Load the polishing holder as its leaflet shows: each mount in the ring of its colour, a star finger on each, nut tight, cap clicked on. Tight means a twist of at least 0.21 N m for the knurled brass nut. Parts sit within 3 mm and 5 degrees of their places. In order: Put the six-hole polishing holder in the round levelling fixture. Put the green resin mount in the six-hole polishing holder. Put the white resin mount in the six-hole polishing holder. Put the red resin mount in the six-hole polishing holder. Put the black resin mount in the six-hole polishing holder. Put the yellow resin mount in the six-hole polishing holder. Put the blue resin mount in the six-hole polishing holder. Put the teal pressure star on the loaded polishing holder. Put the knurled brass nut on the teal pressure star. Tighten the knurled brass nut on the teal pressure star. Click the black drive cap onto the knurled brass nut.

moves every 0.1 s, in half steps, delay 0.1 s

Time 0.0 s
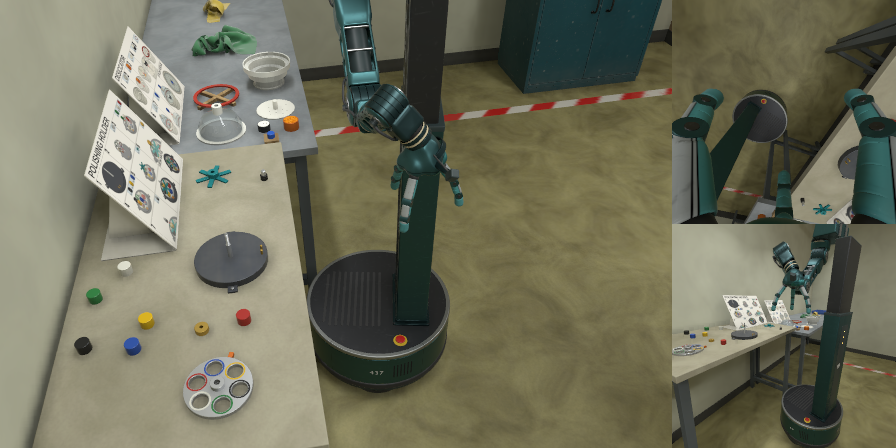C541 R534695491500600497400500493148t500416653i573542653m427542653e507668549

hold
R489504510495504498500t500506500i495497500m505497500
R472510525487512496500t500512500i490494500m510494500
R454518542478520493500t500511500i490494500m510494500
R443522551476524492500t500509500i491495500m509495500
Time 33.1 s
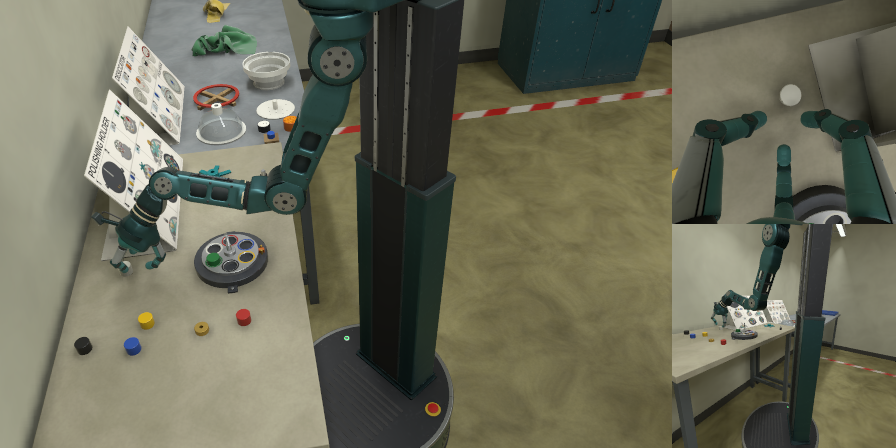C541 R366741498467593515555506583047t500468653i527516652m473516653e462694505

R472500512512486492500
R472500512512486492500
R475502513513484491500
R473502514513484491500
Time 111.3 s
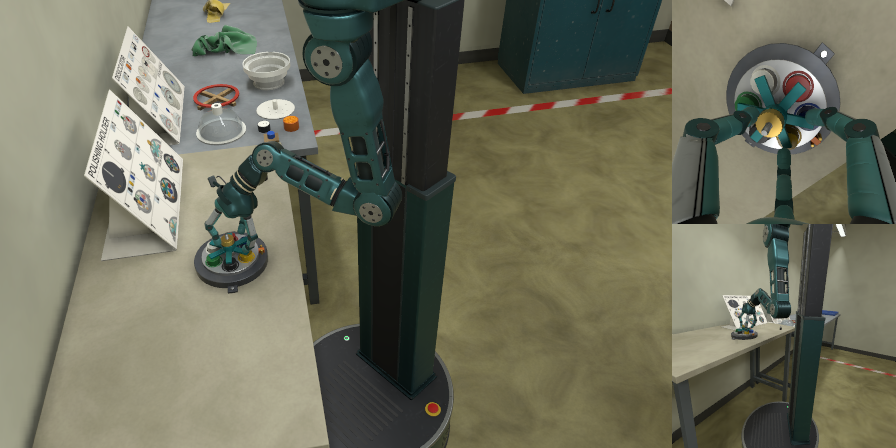C541 R425737514483598495594517530062t500458653i533519652m467519653e510698497

R520500530
R536500518
R542500512
R538500496t500503500
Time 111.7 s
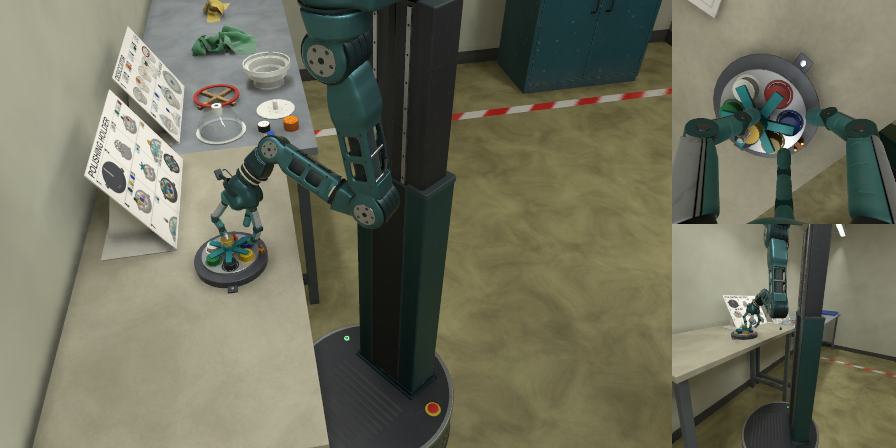C541 R430737520483598494594518530061t500460652i533519652m467519653e511698494

R527500473
R516500456
R514502448
R501502454t500494501
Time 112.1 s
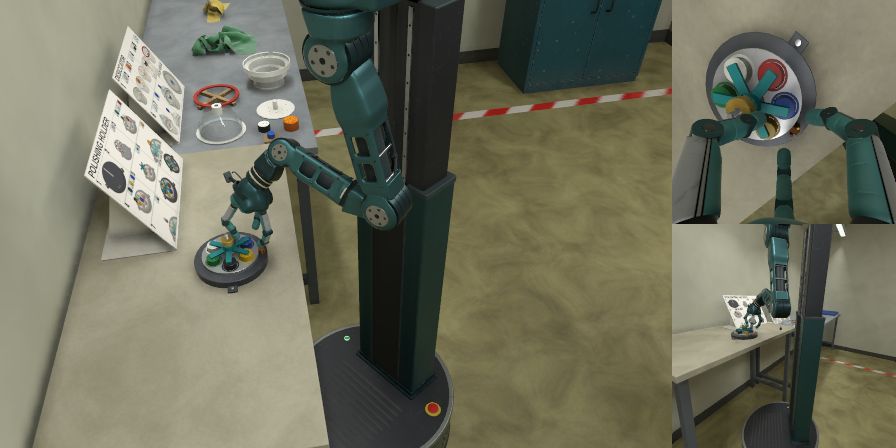C541 R435737515483598495594517529056t500468651i533519652m467519653e517696492

R479500468t500494501
R462500483
R453500488t500498500
R453498495500500496500
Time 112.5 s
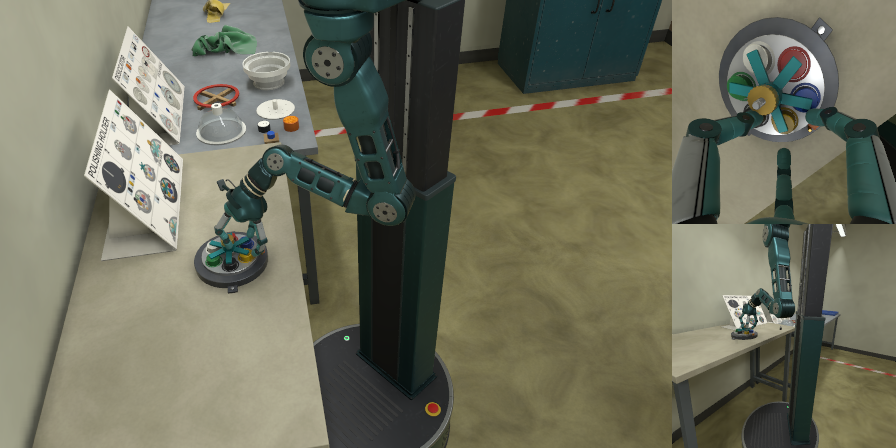C541 R430737508484598495594517530059t500462652i533519652m467519653e517697497

R460496505504500487500
R466492513507500478500
R470492515506500477500t500501500
R477494512506480481500
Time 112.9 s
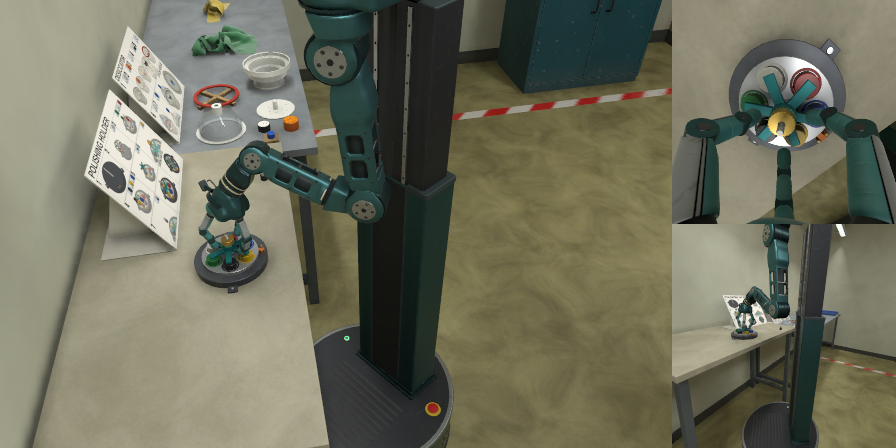C541 R422736510496600498595504530060t500461652i533519652m467519653e503700503

R488496508504446491500
R497498504501418497500
R501498502500406500500
R500500500500404500500
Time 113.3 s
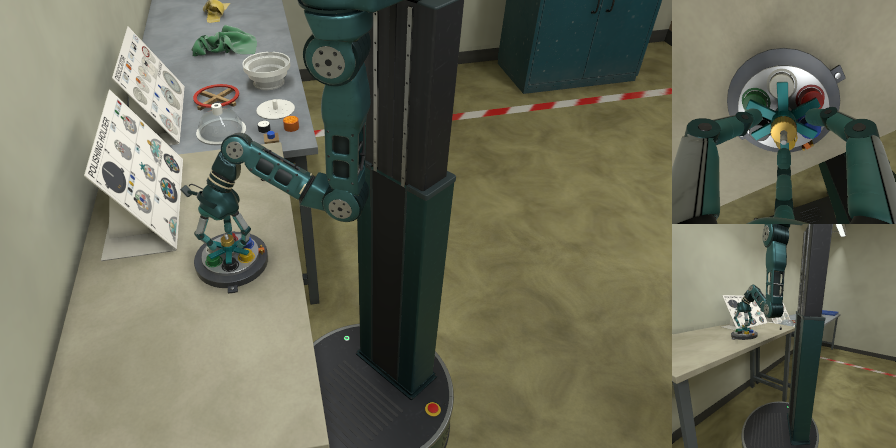C541 R421736511500600500575500566059t500462652i533519652m467519653e495700504

R499500498498404501500
R497500499498426501500
R498500501500462500500
hold
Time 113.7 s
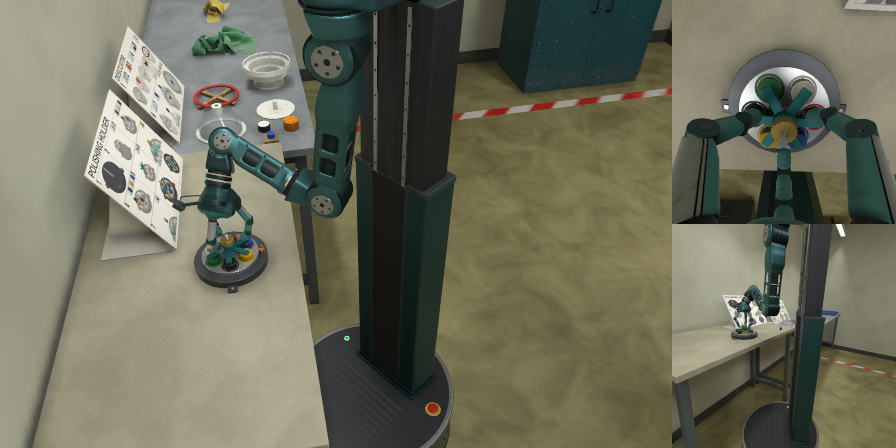C541 R421736511499600500527500596059t500462652i533519652m467519653e486700508

R502500499499500498500
hold
hold
R500500500500500500500t500505500i496497500m505497500
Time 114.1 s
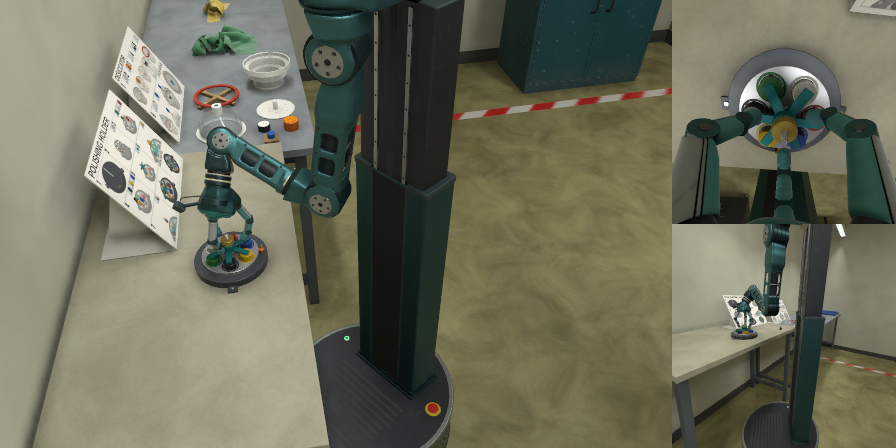C541 R421736511500600500525500597059t500462652i533519652m467519653e484700508

Rt500511500i491495500m510494500
Rt500512500i490494500m511494500
R500500500t500512500i490494500m511494500
Rt500512500i490494500m510494499
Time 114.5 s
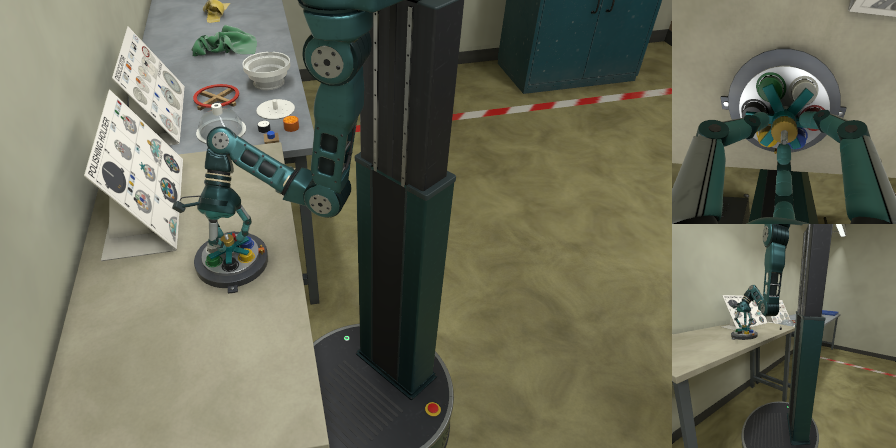C541 R421736511500600500525500597039t500473652i525514652m476514653e484700508

Rt500503499i496498499m505497498
Rt500511495i485492493m516491492
Rt500521488i474485483m527484482
Rt500527484i468481476m533481475
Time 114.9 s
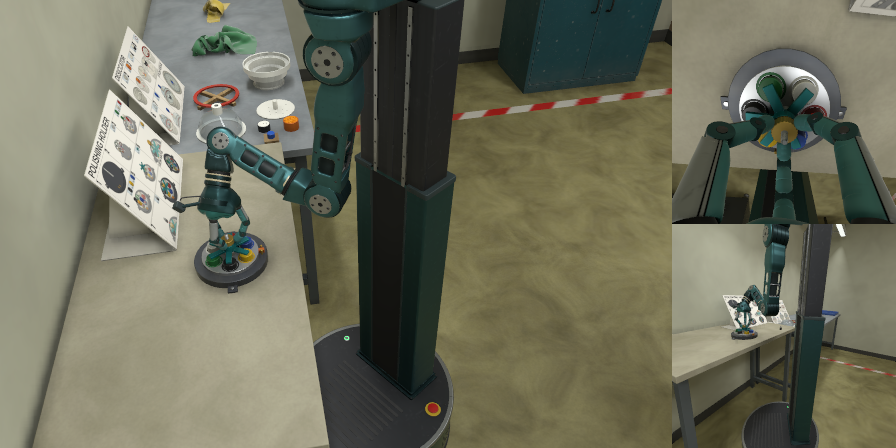C541 R421736511500600500525500597026t500479652i519511652m482511652e484700508

Rt500526485i469482477m532481476
R500498500500518500500i469482478
R500498500500552500500
R500498500500578500500
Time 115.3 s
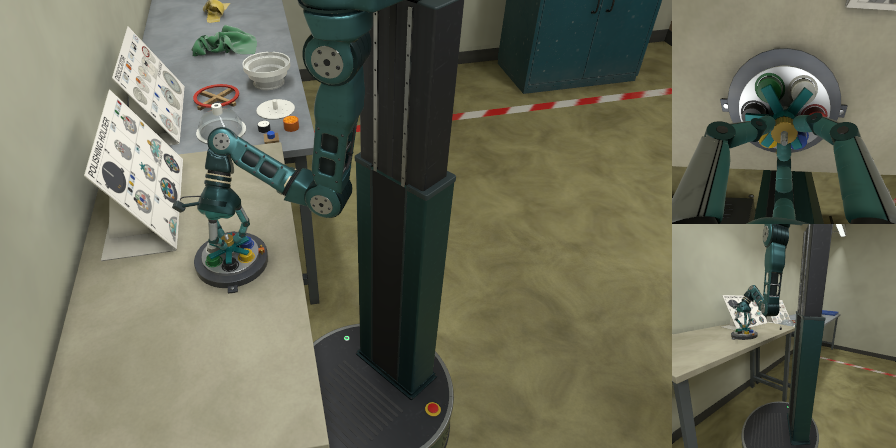C541 R421736511500600500533500594025t500479651i518510651m482510651e485700508

R500498500500588500500
R500498500500590500500
R500498500501590502500
R502498499501590502500
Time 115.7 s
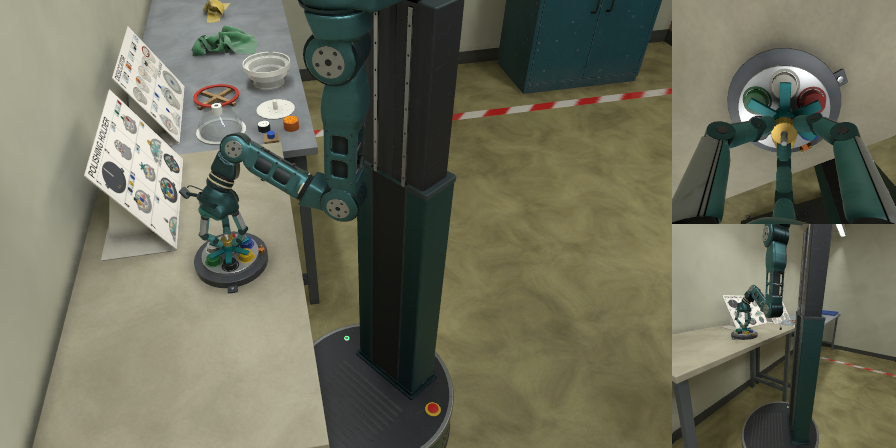C541 R421736511501600499582500558025t500479651i518510651m482510651e494700505

R502496499501590502500
R500496500500570500500
R500498500500538500500
hold
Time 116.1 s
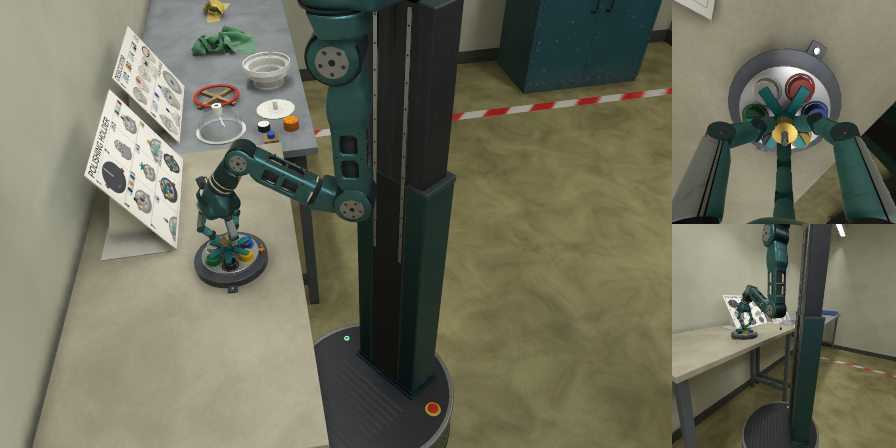C541 R421736511500600499600500508025t500480651i519511651m482510651e500700504

hold
R501498502
Rt500513494i483490491m517490491
Rt500501500i499500500m501500500
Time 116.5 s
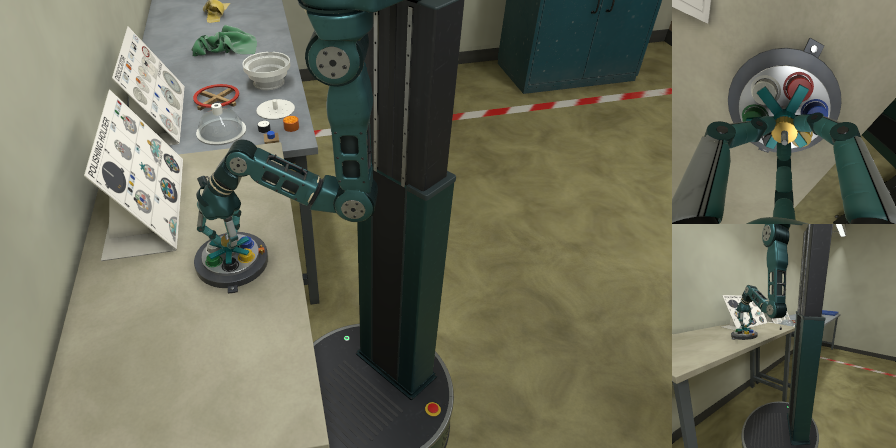C541 R421736511500600500600500508025t500480651i519511651m482510651e500700504

Rt500499500i501500500m499500500
Rt500499500i501501500m499501500
Rt500499499i501501499m499501499
Rt500498499i502501499m499501499
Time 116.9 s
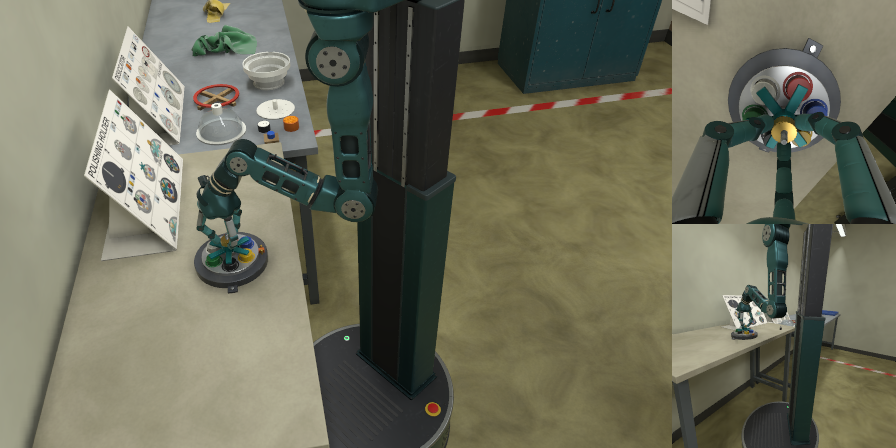C541 R421736511500600500600500507030t500477652i521512652m480512652e500700504

Rt500494500i504503500m494503500
Rt500493501m493504500
Rt500495501i504502501m495503501
Rt500498501
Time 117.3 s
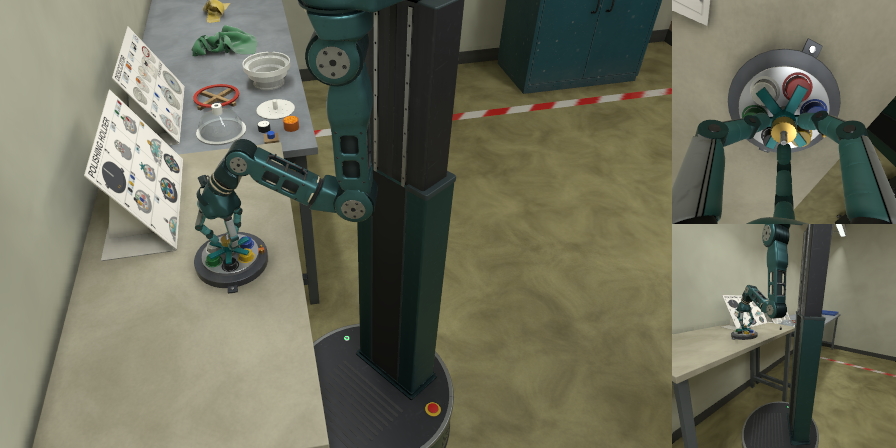C541 R421736511500600500600500506041t500471652i524514652m475515652e500700504

R500490500
R502470504
R507462523501502506500
R516470557504506516500
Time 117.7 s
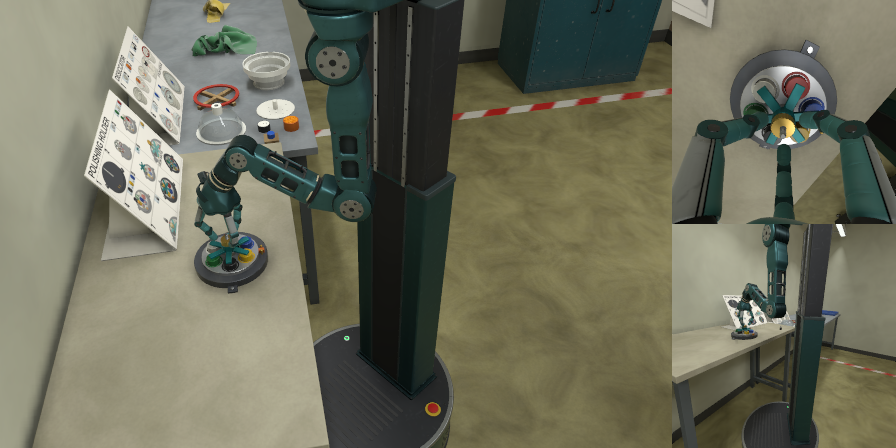C541 R421731513498600500600502506044t500470652i526515652m473515653e500700504

R523488585508510525500
R524504596512514528500
R521516595515516529500
R519522594516516528500
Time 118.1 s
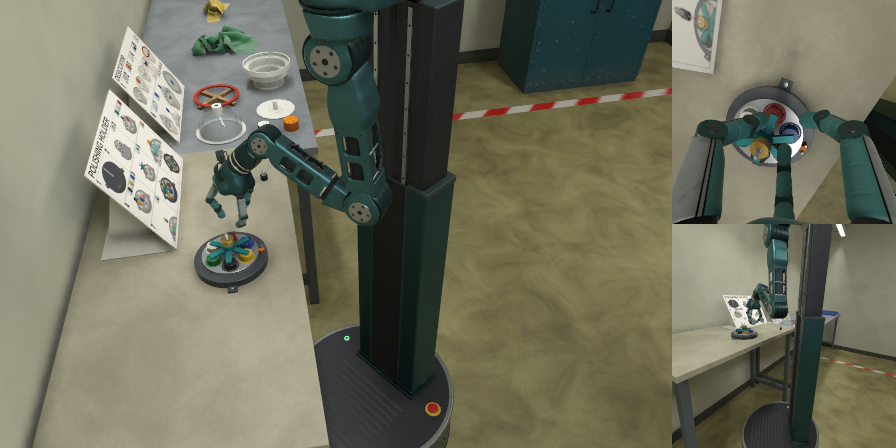C541 R425730529482598506598518499044t500470652i526515652m473515653e507699499

R515522596518518522500
R512522599516522514500
R510520603511524508500
R509518605506524504500
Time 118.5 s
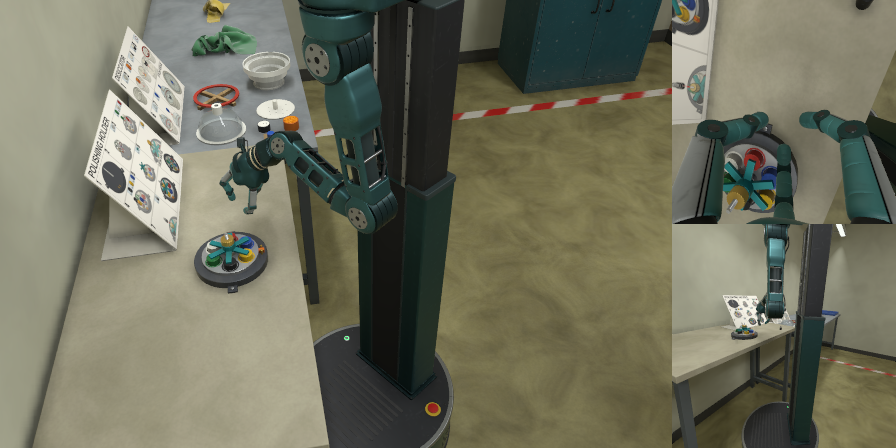C541 R427735552470593520594532487044t500470652i526515652m473515653e507698492

R507516606504526503500
R508516604501528502500
R508514604500528504500
R507512606496530506500
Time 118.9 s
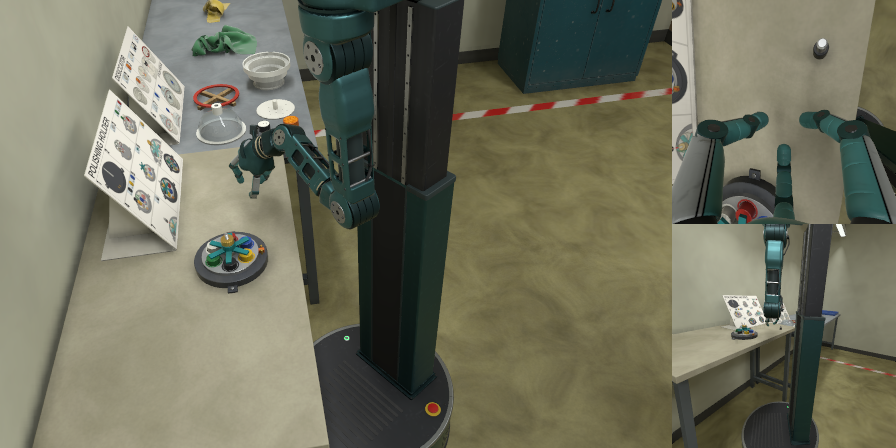C541 R428738571472593525590534472044t500470652i526515652m473515653e499700497

R506510605491530509500
R507508602488530511500
R507506588488526511500
R505504567490522507500
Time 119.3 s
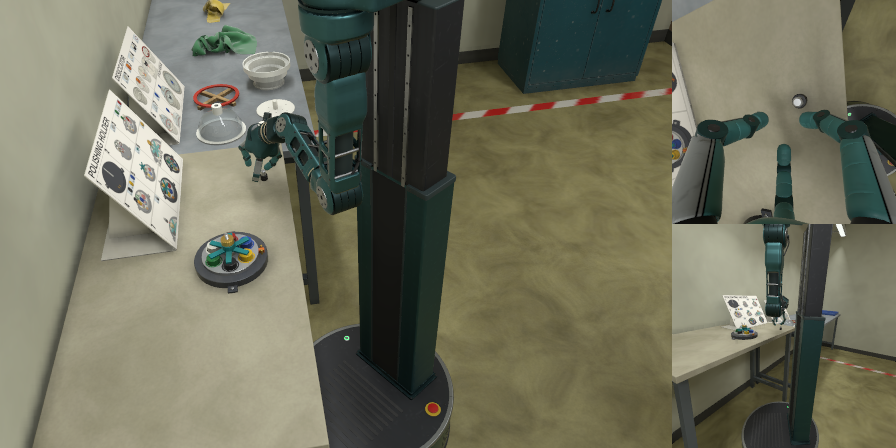C541 R430740592471593524579537451044t500470652i526515652m473515653e491700509

R503502541494514505500
hold
hold
hold
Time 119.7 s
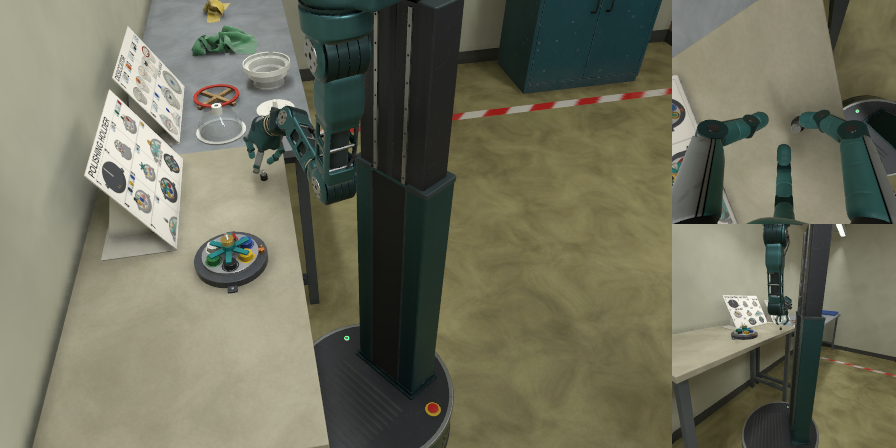C541 R430740599470593523574537444044t500470652i526515652m473515653e488699517

R500500500
R501506502t500502499i498499499m503499499
R500518500t500508497i490494496m511494496
R500530500t500502499i498499499m503498499
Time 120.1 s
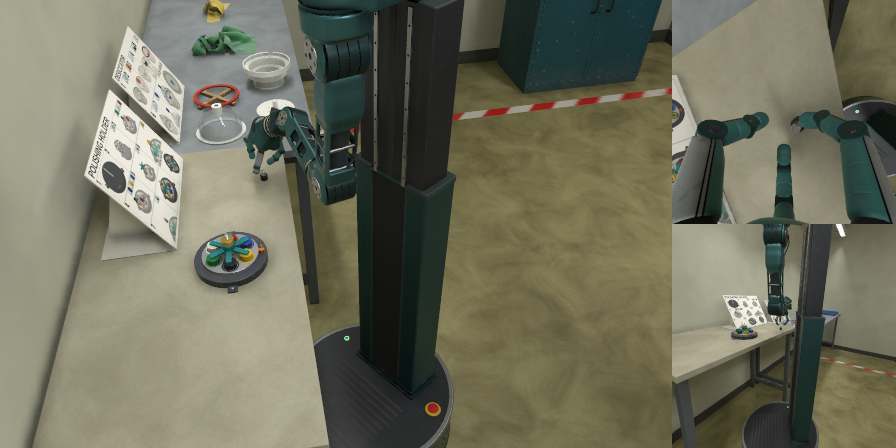C541 R430742600470593523574538444038t500472651i523514651m476514651e488699517

R499540498t500508498i490494497m510494496
R500538500t500497502i504502503m496502502
R500532500t500502500i496498500m504498499
R500520500t500495502i506503503m494503503
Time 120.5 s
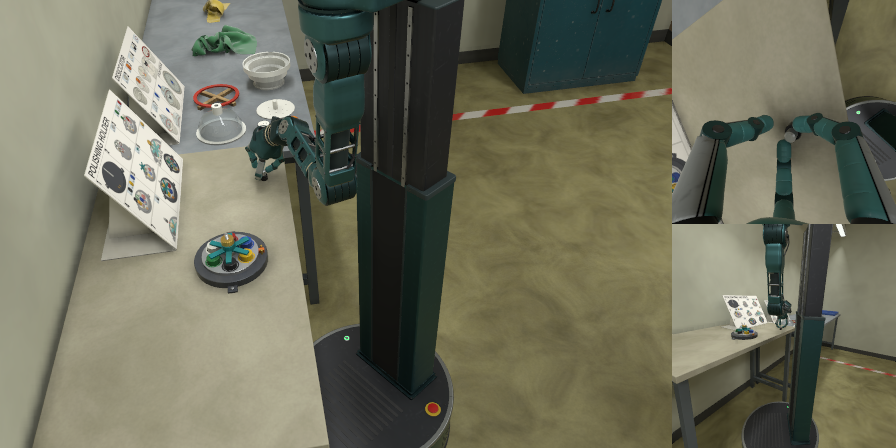C541 R430749599470593523574538444031t500475651i520512651m480512651e488699517

R500510500
Rt500497501
hold
hold
Rt500505500i495497500m504498500
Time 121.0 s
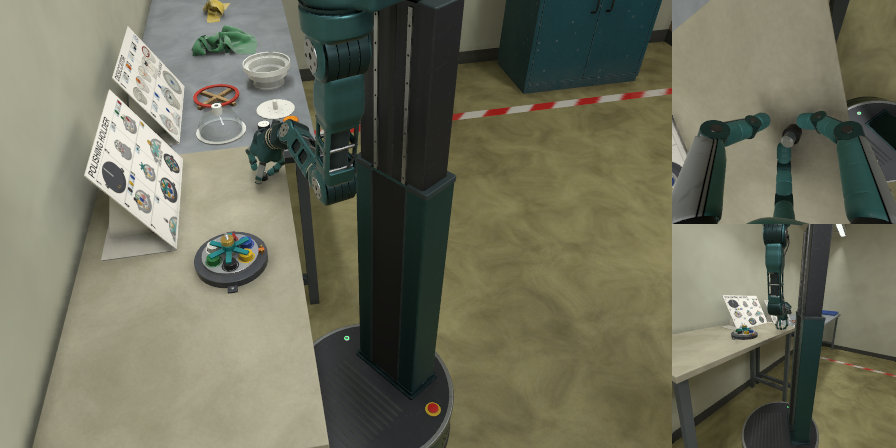C541 R430750599470593523574538444038t500472652i523513653m477514652e488699517

Rt500510500i495497500
Rt500507500m504497500
Rt500505500i495497500m504497500
Rt500503500m504498500
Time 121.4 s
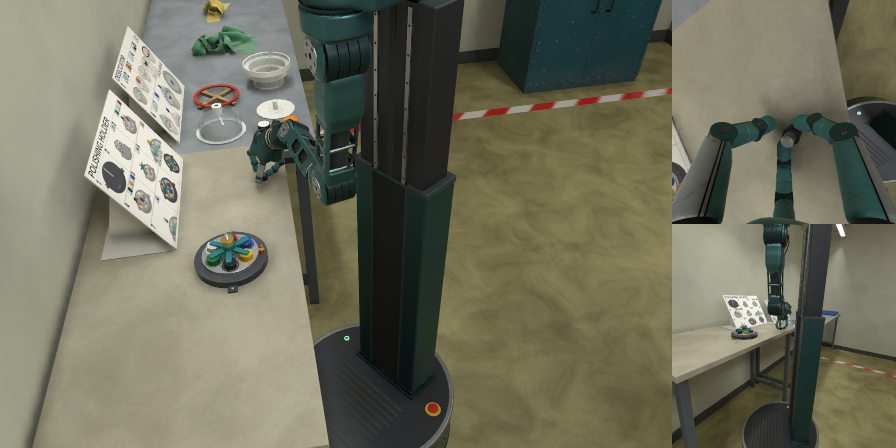C541 R430750599470593523574538444026t500480652i519511653m480511652e488699517

Rt500501500i499499500m501499500
Rt500505498i493496496m507496496
Rt500510495i485492491m514492492
R500492496t500512494i482490490m517490490
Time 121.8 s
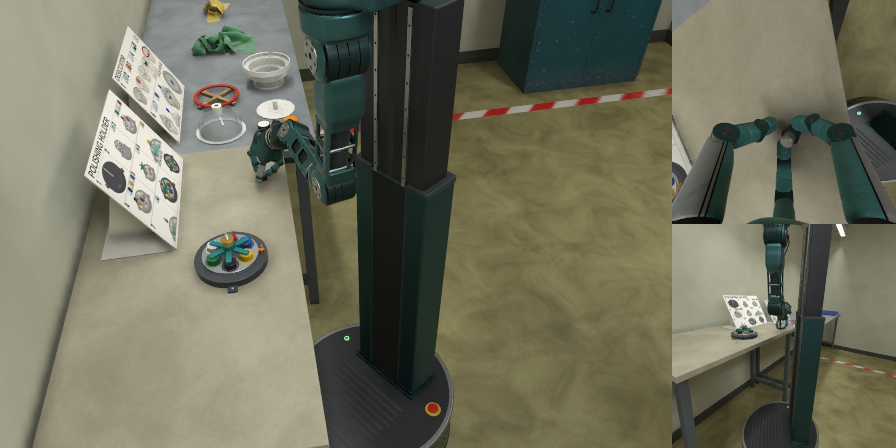C541 R430750599470593523574538444018t500486650i516509652m483510652e488699517

R497476486t500510495i482490489m518490490
R494470462503496496500i481489489m519489489
R490474429508488494500t500504498
R487480404512480492500t500503498i482490489
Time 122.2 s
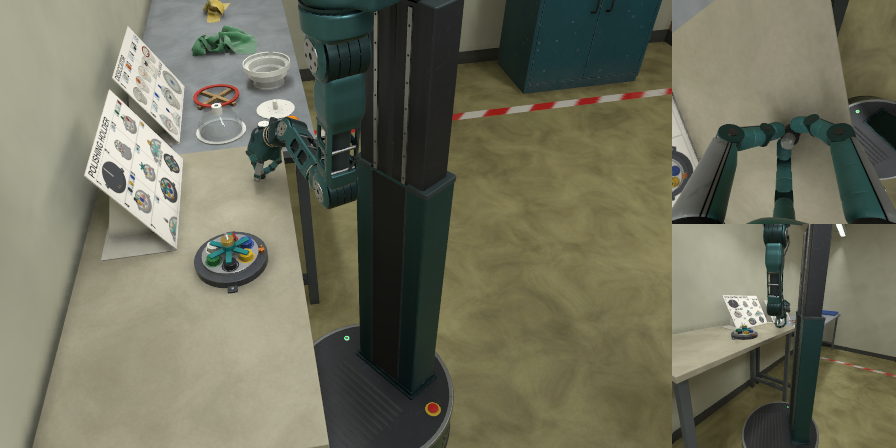C541 R429746592471593524576537447014t500492648i515509651m483510651e490700511

R487482395512476492500i483490490m518490490
R487480395509476491500t500502498
R485478395505476493500t500502499m518490490
R486474397500474496500t500503498i482490489m519490489
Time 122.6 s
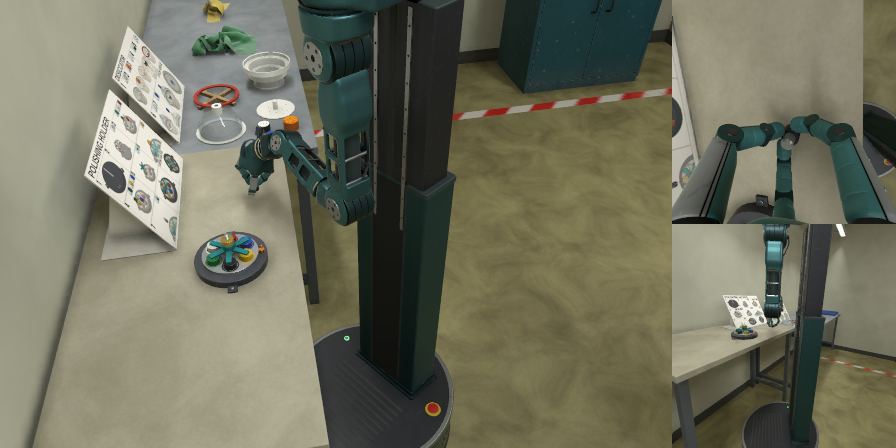C541 R426741570473593526586536464014t500492647i515509651m483510651e499700498

R486472397499474498500t500504498i480489488m520489488
R486470397497472499500t500505498i480489488m521489488
R486470397496472500500i479489488m521488488
R487468399491472500500i479489487
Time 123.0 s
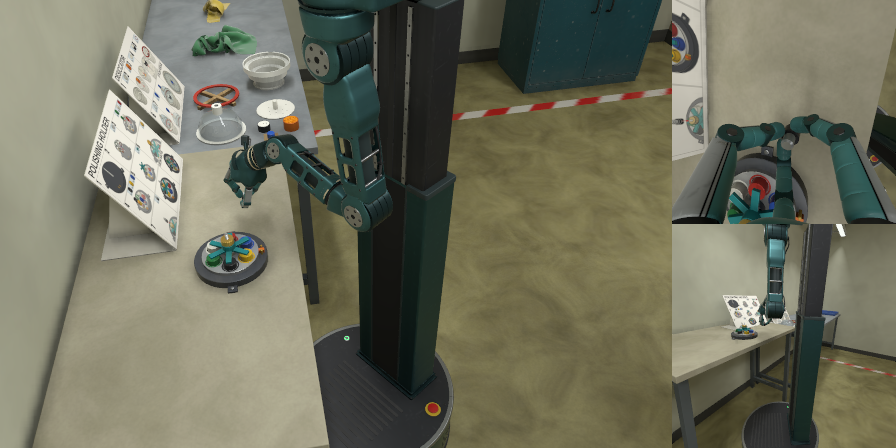C541 R424735549470593520592534480013t500492648i515509651m483510651e508698493

R488466401486472498500t500503498i480490488m520489488
R487464404484472499500t500502498i481490489m519490489
R484462403484472499500t500502499i482491490m518491490
R484464403487472497500t500501499i483491490m518491490
